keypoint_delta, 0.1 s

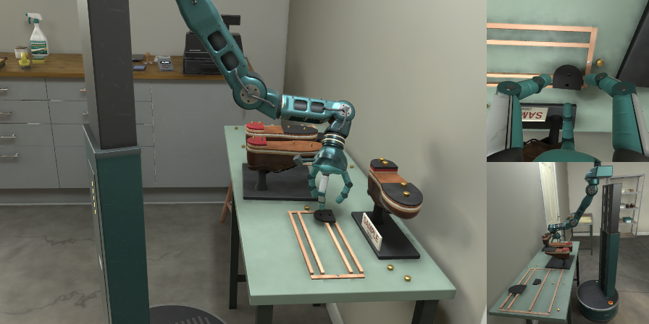R 254 586 1150, -1 100 0, 39 0 92, 62, tips 0 -39 152, 34 20 152, -34 19 152. Base. Camera 657, 1 39 92, 100 -3 0

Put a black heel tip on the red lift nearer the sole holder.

R500500500498501497503501505t500500500i501500500m500500500 B500500500
